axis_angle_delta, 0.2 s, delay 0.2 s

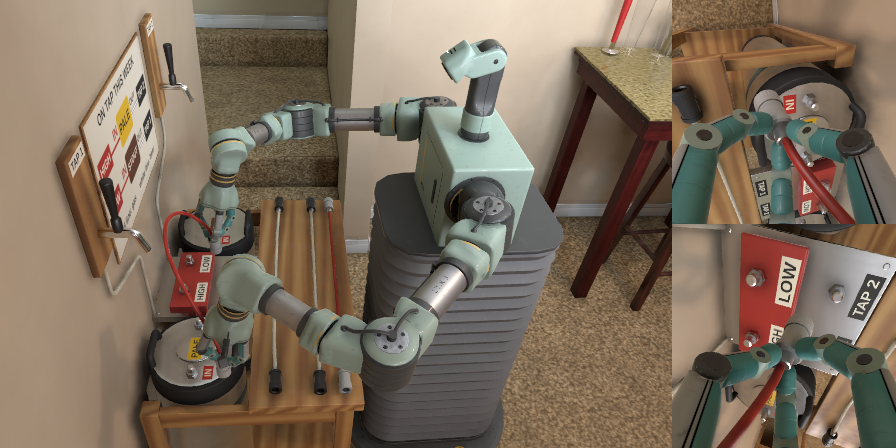R 620 -42 149, 22 14 -96, -92 35 -17, 14, tips 0 -11 145, 18 9 145, -11 8 146. L 576 316 138, 25 -11 -96, 87 45 18, 14, tips 0 11 146, 19 -8 146, -11 -9 146. Base. Camera 440 1029 1045, -9 -77 -63, -100 8 4

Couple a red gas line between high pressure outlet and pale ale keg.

right position: 6.5 6.7 -0.9; rotation: 0.77 -0.42 -0.48 12.1; gripper: 0.0; thumb: 0.0 2.0 -1.2; index: -2.6 -1.3 -1.7; middle: 2.5 -1.7 -1.9
left position: 6.3 -3.2 -0.8; rotation: -0.72 -0.44 0.53 12.5; gripper: 0.0; thumb: 0.0 -1.8 -1.1; index: -2.4 1.1 -1.4; middle: 2.3 1.5 -1.6
base: 0.0 0.0 0.0
